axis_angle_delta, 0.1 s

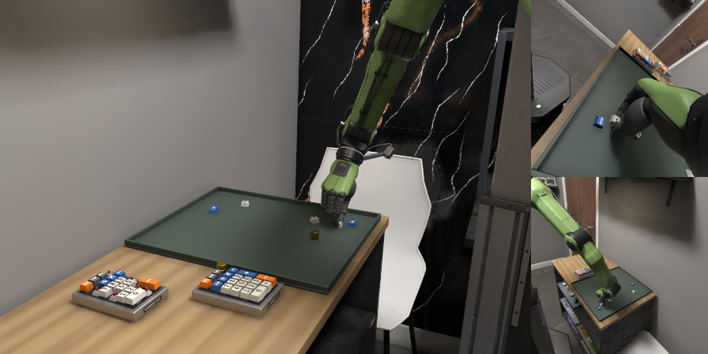R -146 -460 22, 1 -9 -100, 99 14 0, 4, tips 15 33 124, 16 59 126, 7 44 67, -10 41 59. Base. Camera 886 102 500, -76 -57 -31, -60 80 1

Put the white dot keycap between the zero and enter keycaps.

position: 0.0 0.0 0.4; rotation: 0.69 -0.18 0.70 0.7; gripper: 0.0; thumb: 0.0 0.6 -0.1; index: 0.1 -0.7 -0.2; middle: 0.0 0.0 -0.1; ring: 0.0 0.0 0.0
base: 0.0 0.0 0.0
